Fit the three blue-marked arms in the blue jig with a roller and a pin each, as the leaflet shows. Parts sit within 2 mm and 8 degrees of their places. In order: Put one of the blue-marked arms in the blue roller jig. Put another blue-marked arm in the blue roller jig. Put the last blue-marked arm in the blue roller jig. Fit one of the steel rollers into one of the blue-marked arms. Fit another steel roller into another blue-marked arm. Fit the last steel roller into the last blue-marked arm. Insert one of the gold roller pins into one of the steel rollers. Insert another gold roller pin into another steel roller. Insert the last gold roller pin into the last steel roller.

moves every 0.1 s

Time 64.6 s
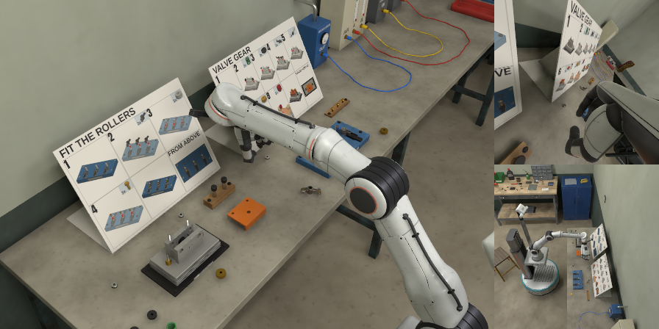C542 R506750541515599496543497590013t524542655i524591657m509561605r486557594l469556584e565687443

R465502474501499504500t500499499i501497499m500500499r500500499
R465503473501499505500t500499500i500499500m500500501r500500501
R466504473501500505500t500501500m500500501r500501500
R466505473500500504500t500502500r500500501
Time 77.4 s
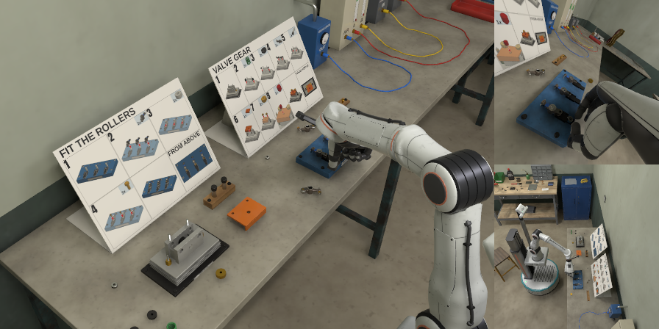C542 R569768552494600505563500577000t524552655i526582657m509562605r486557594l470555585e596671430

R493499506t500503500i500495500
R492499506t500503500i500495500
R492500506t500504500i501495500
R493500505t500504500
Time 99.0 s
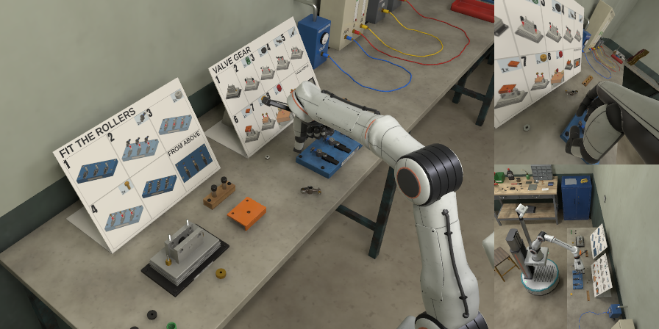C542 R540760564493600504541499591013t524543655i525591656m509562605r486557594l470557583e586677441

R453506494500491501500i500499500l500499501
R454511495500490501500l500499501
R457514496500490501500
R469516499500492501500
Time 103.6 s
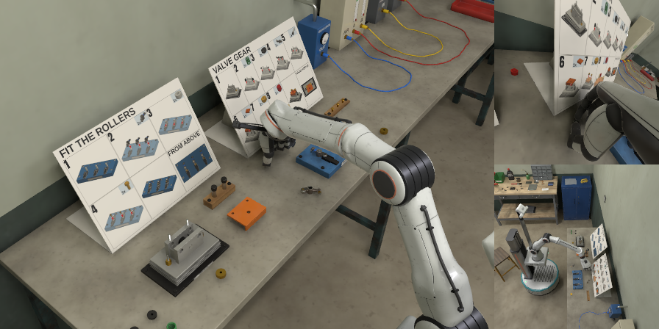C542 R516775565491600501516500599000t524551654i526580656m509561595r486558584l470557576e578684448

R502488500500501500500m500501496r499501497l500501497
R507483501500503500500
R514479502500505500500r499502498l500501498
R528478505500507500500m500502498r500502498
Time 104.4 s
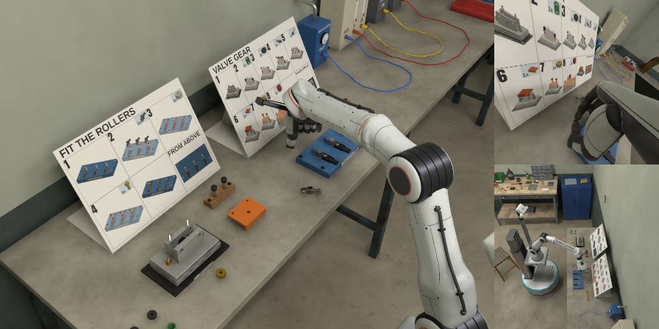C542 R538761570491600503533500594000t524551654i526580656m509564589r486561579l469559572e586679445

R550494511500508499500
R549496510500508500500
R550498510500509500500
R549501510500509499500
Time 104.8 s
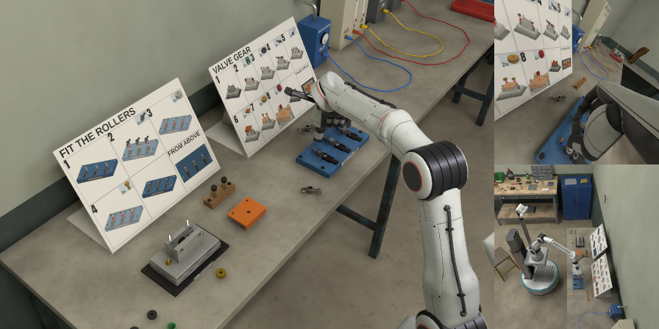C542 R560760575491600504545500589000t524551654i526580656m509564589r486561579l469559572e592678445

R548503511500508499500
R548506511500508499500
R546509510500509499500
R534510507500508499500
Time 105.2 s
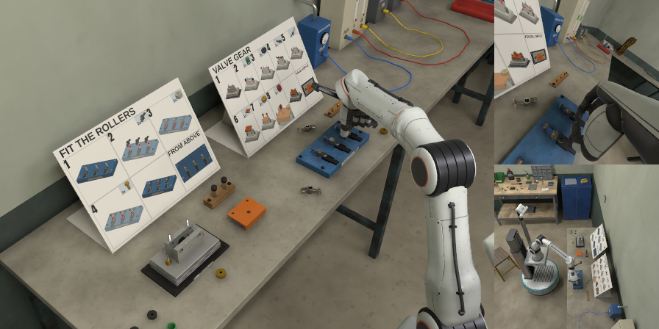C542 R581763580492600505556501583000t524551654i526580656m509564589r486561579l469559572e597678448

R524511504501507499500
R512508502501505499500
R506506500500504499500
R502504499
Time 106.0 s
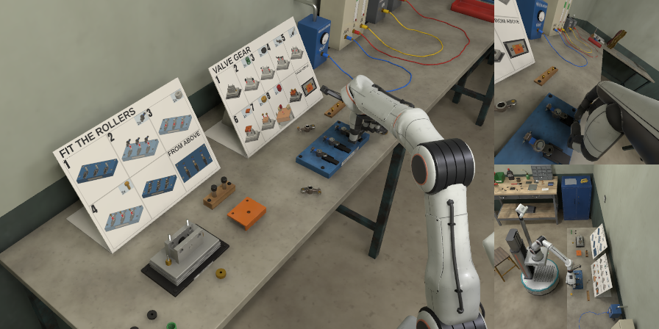C542 R588768582493600506564500577000t524551654i526580656m509564589r486561579l469559572e597680451

hold
R500499499
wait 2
R500500499t501502499i500498499
R500501500t500501500i500499500
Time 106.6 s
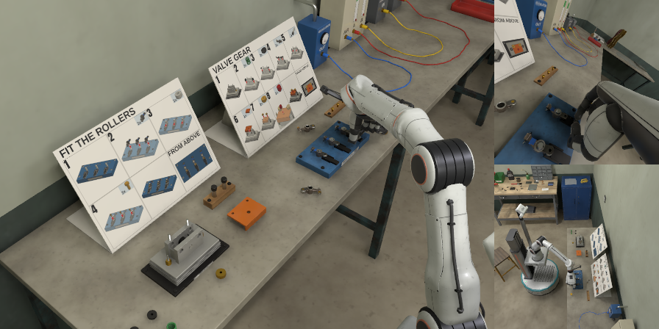C542 R588768582493600506564500577000t524551654i526580656m509564589r486561579l469559572e597680451

Rt500499500i500501500
R501499499t500498500i500502500
Rt500497500i500503500
Rt500497500i499505500m500499504r500499502l500499502
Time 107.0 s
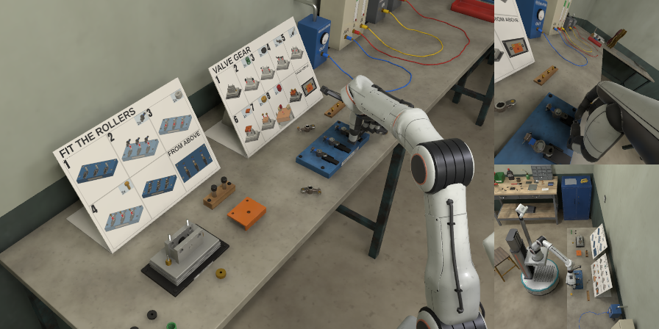C542 R588769582493600506564500577004t524548654i526583656m509564589r486561579l469559572e597680451

R502499497m500499506r500498505l500500503
R504499495m500498510l500498504
R506498494m500500509r500496506l502496505
R507498493m500500503r500498508l501498507
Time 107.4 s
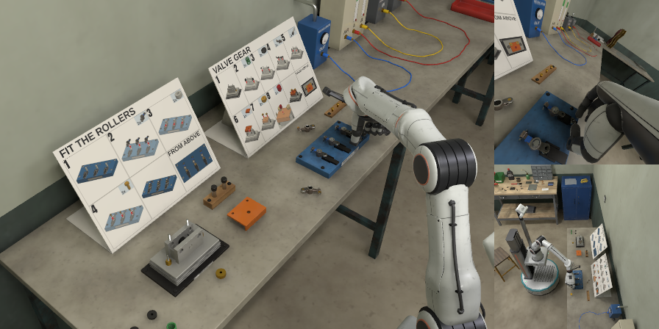C542 R590768580493600506564500577006t524547654i525586656m509562600r486557586l470555578e598679450

R507498492m499500503
R506498493m499500503r500501505l500501504
R504498496r500500503l500500503
Rm500500503
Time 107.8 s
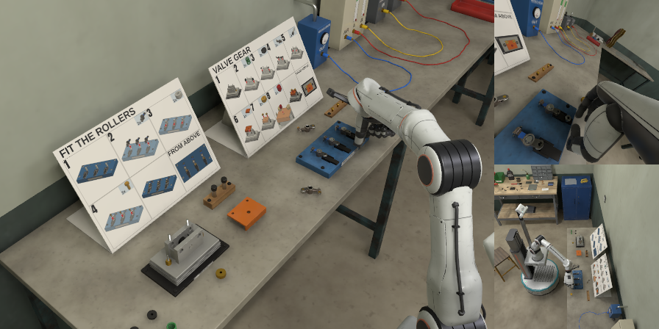C542 R592768578493600506564500577006t524547654i525587656m509562603r486557593l469556584e599678448

Rm500500503l501500501
hold
Rt500503500i500497500
R498499500t500505500i500495500
R497499502
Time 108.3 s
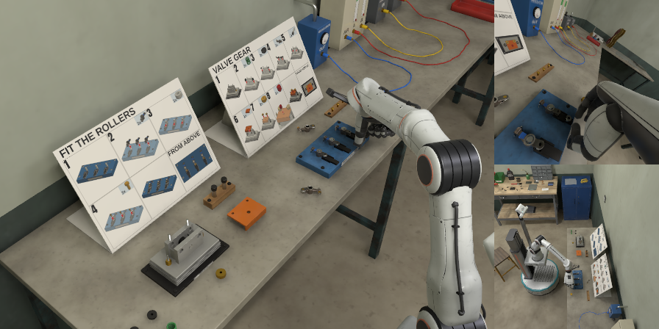C542 R592768579493600506564500577001t524550654i525584657m509561605r486557593l470556584e599678448

R495499503t500503500i501495500
R494499504t500502500i501495500
R492499505t500502500i501495500
R492499505t500503500i500495500
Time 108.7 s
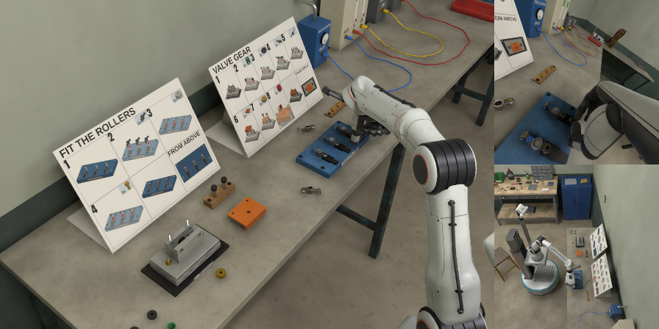C542 R589768581493600505564500577000t524553654i526578657m509562605r486557593l470556584e598679450

R492499505t500504500i500495500
R493500505t500504500i500500499
R493500505t500504500
R494500504t500504500i500502500
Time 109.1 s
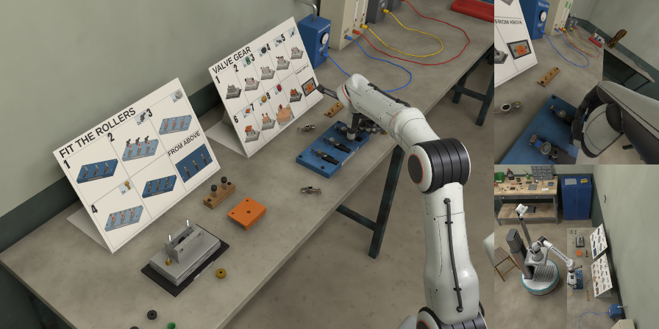C542 R585769584493600505564500577000t524557654i527577656m509562605r486557593l470556584e596681453

R495500503t500501499i500496499m500500499
R497499502t501502498i501493498m500500496r500501496l500500497
Rt501505496i501491496m500499495r500500496l501500496
Rm500500495r500500496
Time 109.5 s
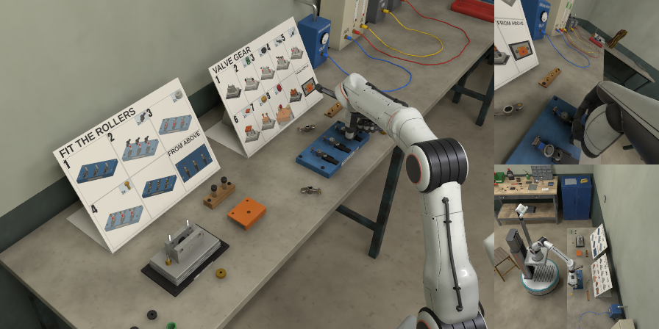C542 R585769585493600505564500577000t524558654i527574656m509561601r486557590l470556581e595682454

R499499499i501493497m500500495r500500496l501501496
Rm500500496r500500496
R499498499t502507497i502492496m500500496r500501496l500501497
R502494497t502512494i502488493m500500496r500501496l500501497
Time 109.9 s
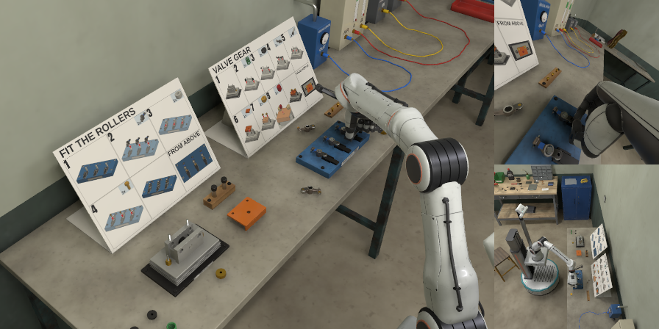C542 R585769584493600506564500577000t524558654i527574656m509562596r486557585l470557577e595682454

R504488495i503487492m500500496r499501496l500501497
R505481495t503513493m500500496r499501496l500501497
R503480496m500501496r499501497l500501497
R502486498r500502498l500501498
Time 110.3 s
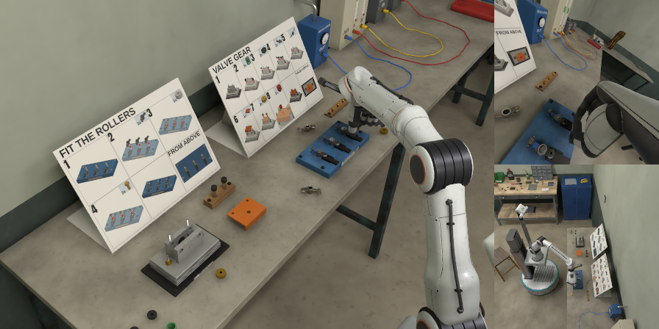C542 R586761583493600506564500577000t524558653i527573656m509562590r486558581l469559573e596680451

R501494499m500502498
Rr500502499
Rr499502499l500500499
Rt502512494i502489494
Rt502507499i501494500m500500501
Rt500489516i496522520m500498504r500499502l500500501
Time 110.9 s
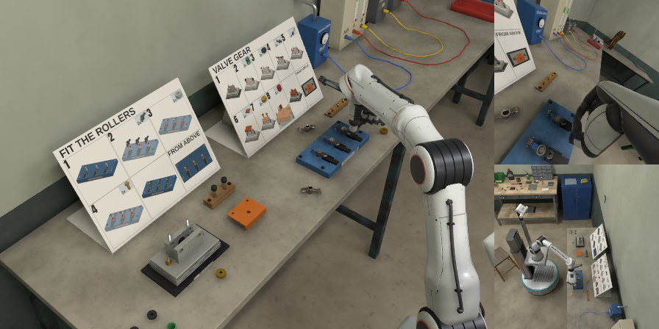C542 R586761583493600506564500577000t524558655i526574658m509564590r485561579l468559572e597680451

Rt496455525i493555523m500497506r501497504l501499502
Rt496433519i494560517m500499508r500499507l502497507
Rt496447507i499550500m500500509r500498511l502497509
Rt501469497m499500509l501498506
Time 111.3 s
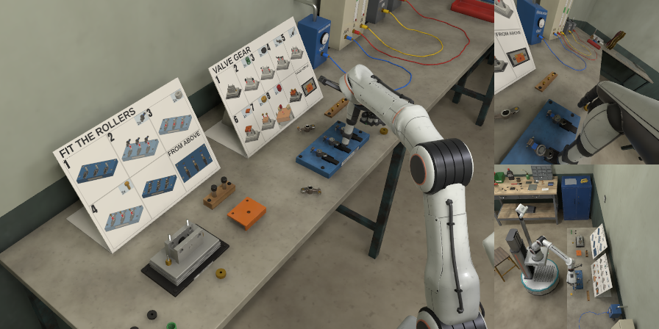C542 R586761583493600506564500577085t520494678i521641678m509562600r486558589l470556580e597680451

Rt501486497i501512497m499500507r500499506
Rl500500503
Rr500500502
Rt500505501
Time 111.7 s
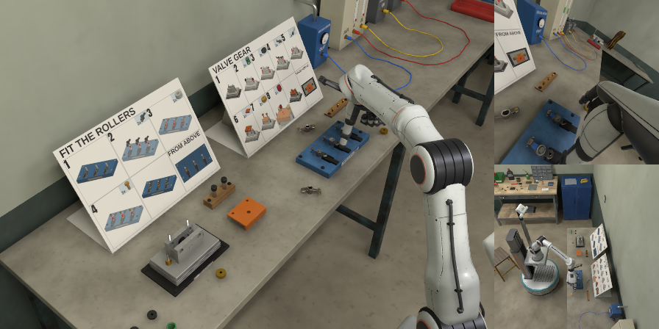C542 R586761583493600506564500577099t521484675i521648676m508562605r486558594l469556584e597680451

R500495498t500512502i500494502
R500489498t500517501i500489502
R500486499t500513500i500488501
R500487499t500510500i500488500
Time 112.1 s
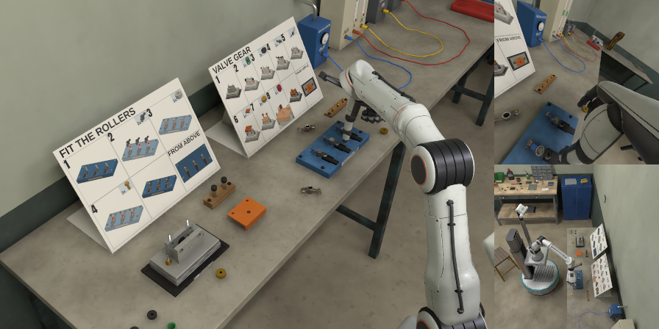C542 R586757583493600506564500577075t522502677i521635678m508562605r486557594l470556584e597680451

R501491499t500511500i500490500
Rt500514500i500488500
Rt500512500i500489500
R500500499t500510500i500490500
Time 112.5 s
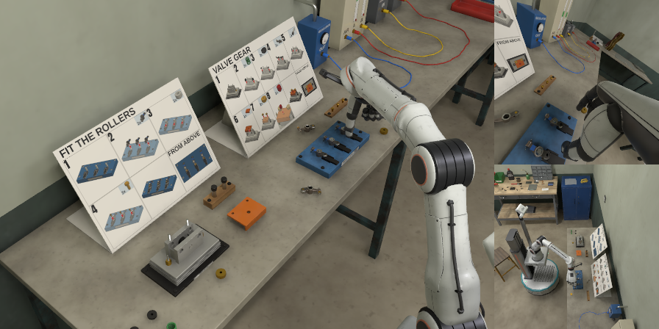C542 R586755583493600506564500577053t521517677i521621678m508562605r486557594l470556584e597680450

Rt500509500i500489500
Rt500509500i500489500
Rt500509500i500488500
Rt500509500i500488500
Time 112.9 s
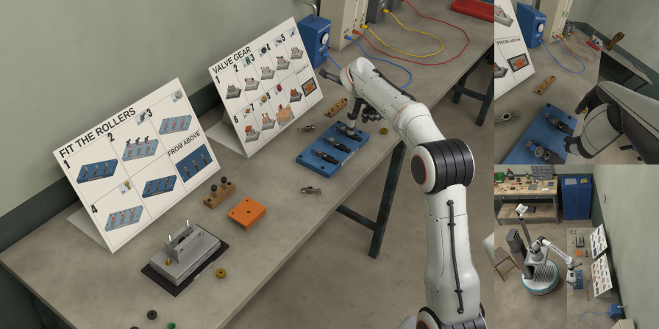C542 R586756583493600506564500577035t521528677i521607678m508562605r486557594l470556584e597680450

Rt500509500i500487500
R500499498t500510500i500487500
Rt500510500i500487500 B500499500
R499498498t500511500i500493500 B500498500
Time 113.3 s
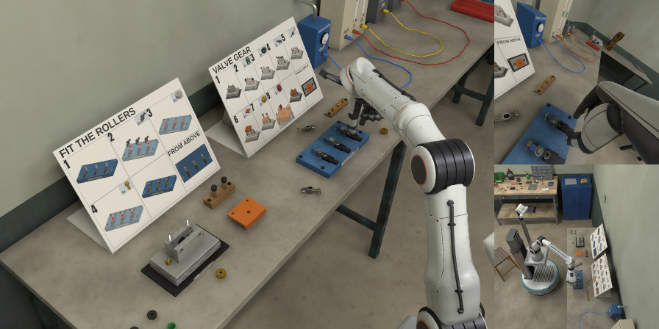C542 R586756583493600506564500577016t522540677i522592679m509562605r486557594l470556584e597679450

R498498497t500505500i500493500 B500497500
R498499496t500504500 B500497500
R498499496t500501499i500496499 B500496500
R496498496t500503500 B500495500
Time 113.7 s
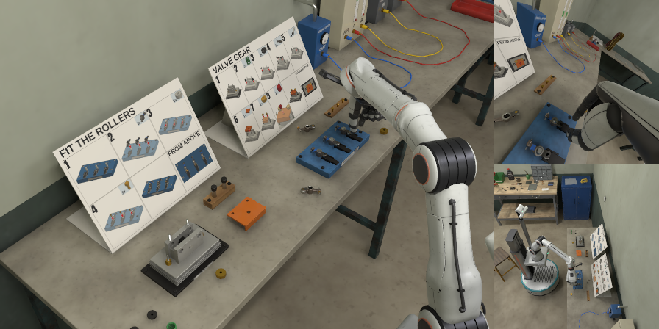C542 R586755583493600506564500577008t522545676i522586678m508562605r486557594l469556584e598679451

R496498495 B500494500
R496499494i500501500 B500494500
R496499494 B500493500
R495499494 B500492500
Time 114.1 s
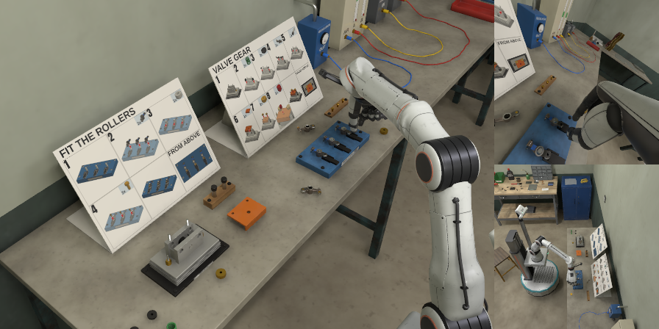C542 R586755583493600506564500577006t522547677i522586678m508562605r486557594l470556584e599678451

R495499493 B500492500
R494499492 B500491500
R494499492 B499490500
R494499492 B499490500
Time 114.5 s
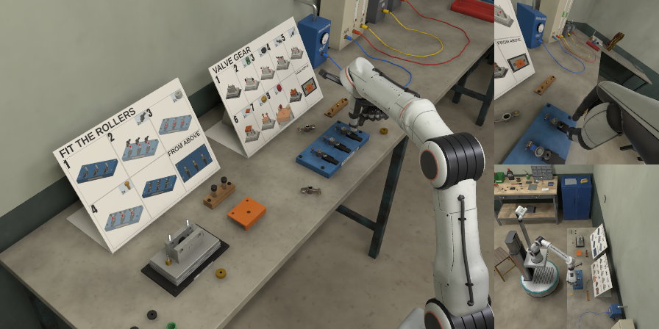C542 R586756583493600506564500577006t522547677i522586678m508562605r486557594l470556584e601677452

R493499491 B500490500
R492499490 B500489500
R492500490 B500487500
R492498490 B500487500
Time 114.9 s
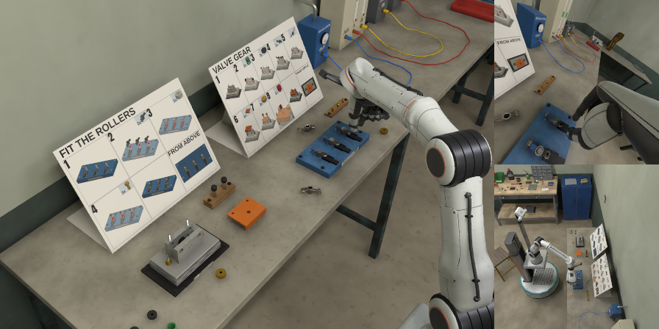C542 R586755583493600506564500577006t522547677i522586678m508562605r486557594l470556584e604676453

R491499490 B500487500
R491499489 B500487500
R491499489 B500486500
R490499489 B500485500
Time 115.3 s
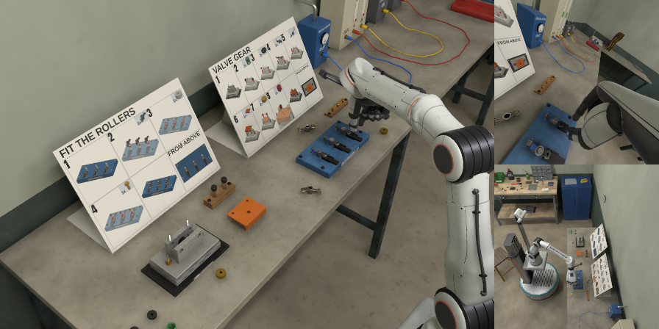C542 R586755583493600506564500577006t522547677i522586678m508562605r486557594l470556584e608675454

R490499489 B500485500
R490499489 B500485500
R489499488 B499485500
R490499487 B499484501
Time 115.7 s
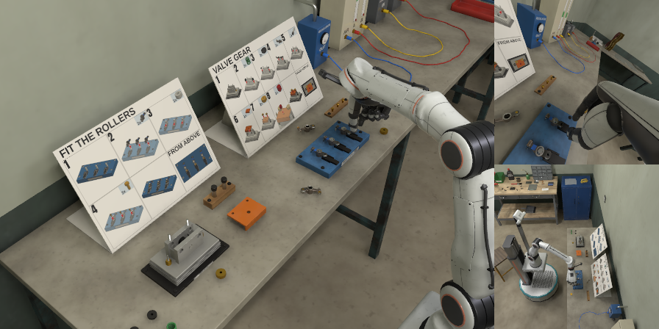C542 R586755583493600506564500577006t522547677i522586678m508562605r486557594l470556584e612673456

R490499487 B500484501
R489499487 B500483500
R489500488 B500483500
R489499487 B500483500
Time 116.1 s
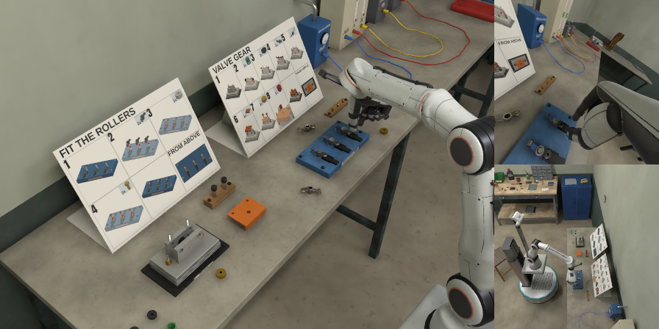C542 R586755583493600506564500577006t522547677i522586678m508562605r486557594l470556584e617672458

R489499487 B500483500
R489499487 B500483500
R488499487 B500483500
R488499487 B500483500
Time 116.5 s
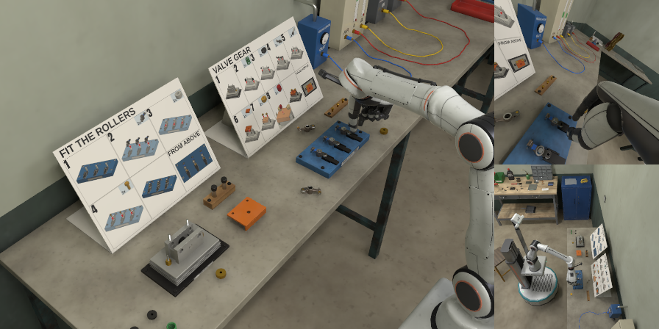C542 R586755583493600506564500577006t522547677i522586678m508562605r486557594l470556584e621671461

R489499487 B499483500
R489499487 B499483500
R489499487 B500483500
R489500487 B500483500
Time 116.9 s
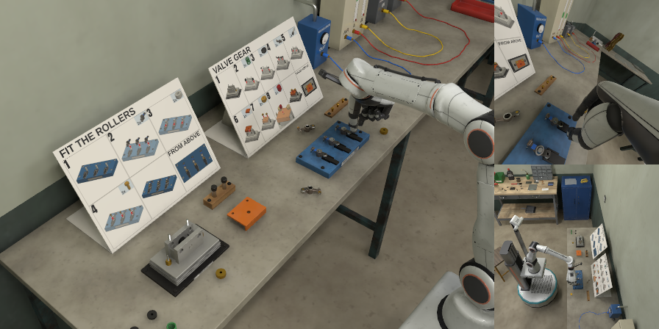C542 R586755583494600506564499577006t522547677i522586678m508562605r486557594l470556584e626671464

R489500488 B500483500
R489499488 B500483500
R489499488 B500484500
R490499488 B500484500
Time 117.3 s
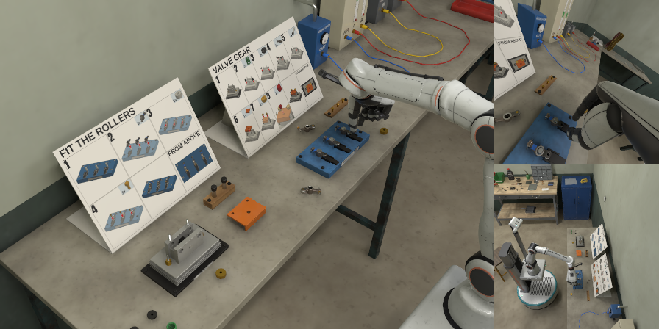C542 R586755583493600506564500577006t522547677i522586678m508562605r486557594l470556584e631670467

R490499487 B500484500
R490500488 B500484500
R490500488 B499485500
R490499489 B499485500
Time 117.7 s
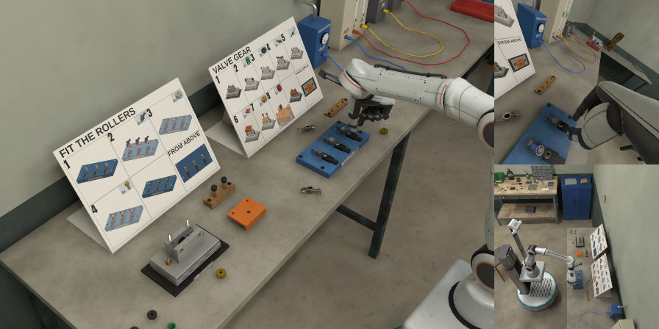C542 R586756583494600506564500577006t522547677i522586678m508562605r486557594l470556584e635670470

R491499489 B500485500
R491499490 B500485500
R491499490 B500486500
R491499490 B500487500
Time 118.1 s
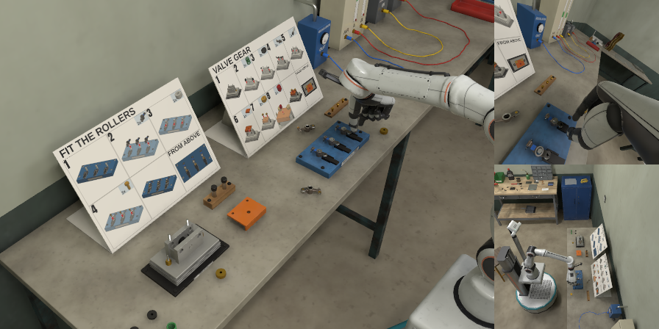C542 R586755583493600506564500577006t522547677i522586678m508562605r486557594l470556584e639670474

R491499490 B500487500
R492499490 B500487500
R493499491 B500488500
R493499492 B500489500
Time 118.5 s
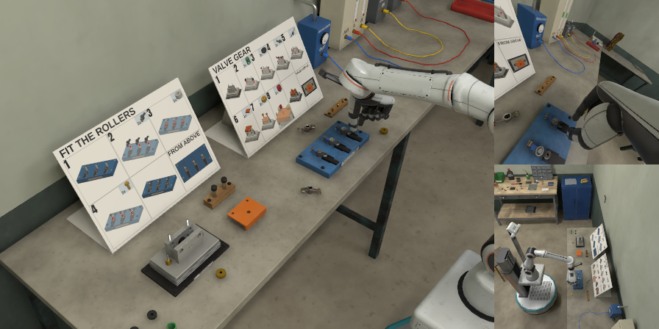C542 R586755583494600506564500577006t522547677i522586678m508562605r486557594l470556584e642670477

R494499492 B500490501
R494500492 B500490501
R494500492 B500491500
R495499493 B499491500
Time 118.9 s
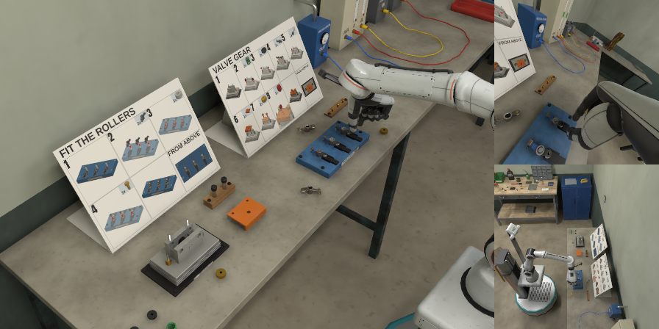C542 R586755583494600506564500577006t522547677i522586678m508562605r486557594l470556584e645670479

R495499494 B499492500
R496499495 B500493500
R496500495 B500493500
R497499495 B500494500
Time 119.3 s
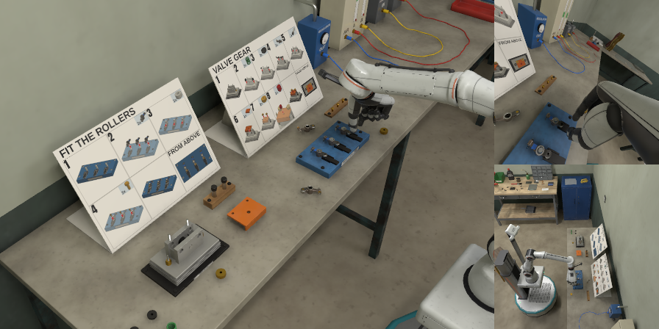C542 R586756583494600506563500577006t522547677i522586678m508562605r486557594l470556584e646670481

R498499496 B500495500
R498499497 B500495500
R498499497 B500496500
R499499497 B500497500
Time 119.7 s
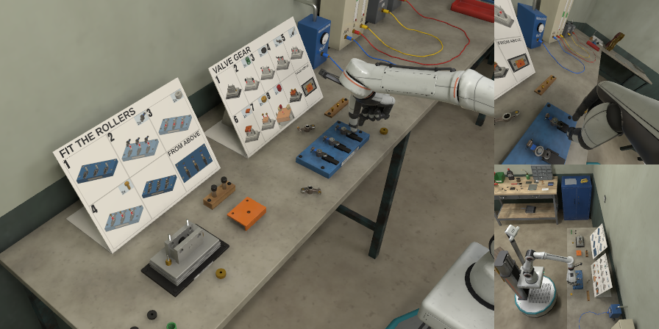C542 R586755583493600506564500577006t522547677i522586678m508562605r486557594l470556584e648670482

R499499498
R500499499 B500499500
R500499499
hold
hold
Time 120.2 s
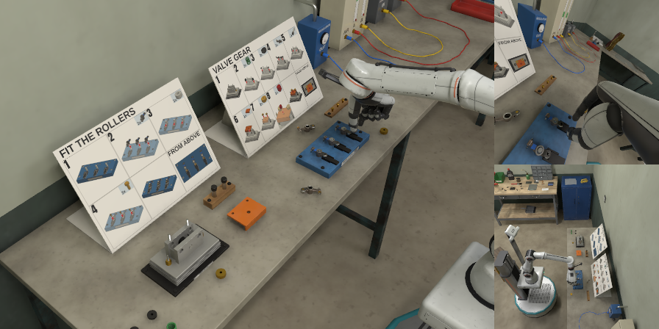C542 R586755583493600506563500577006t522547677i522586678m508562605r486557594l470556584e648670483

R500495503499494498500
R498490507498488497500
R496490511498485496500
R495492514498483495500
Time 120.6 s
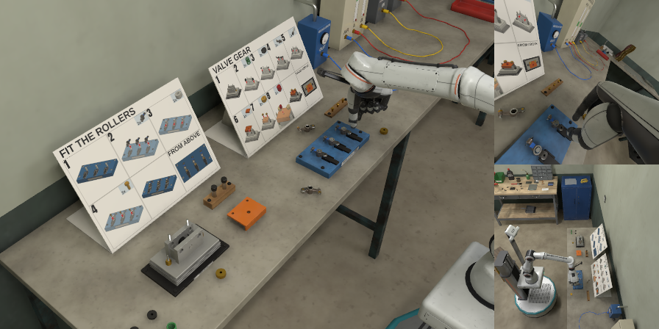C542 R585752586499600502548499588006t522547677i522586678m508562605r486557594l470556584e648670483

R494494517498482495500
R493495517499482495500
R493497517500483495500
R494498516500483495500
